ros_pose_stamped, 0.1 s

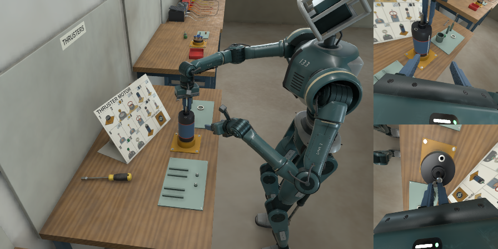R 587 -64 204, 1 0 -100, 92 39 1, 11. L 445 77 215, 44 -75 -50, -87 -50 -1, 75. Base. Camera 489 1115 990, 7 -80 -60, -100 -8 0
right_pose: {position: {x: 0.5870, y: -0.0641, z: 0.2043}, orientation: {x: 0.553, y: 0.833, z: 0.003, w: 0.002}}
right_gripper: {position: 0.0111}
left_pose: {position: {x: 0.4453, y: 0.0768, z: 0.2152}, orientation: {x: 0.749, y: -0.433, z: 0.436, w: 0.248}}
left_gripper: {position: 0.0754}
base: {forward: 0.0000, left: 0.0000, turn_left: 0.000}

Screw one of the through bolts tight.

right_pose: {position: {x: 0.5850, y: -0.0643, z: 0.2043}, orientation: {x: 0.657, y: 0.754, z: 0.003, w: 0.002}}
right_gripper: {position: 0.0070}
left_pose: {position: {x: 0.4450, y: 0.0769, z: 0.2154}, orientation: {x: 0.749, y: -0.433, z: 0.436, w: 0.248}}
base: {forward: 0.0001, left: 0.0000, turn_left: 0.000}
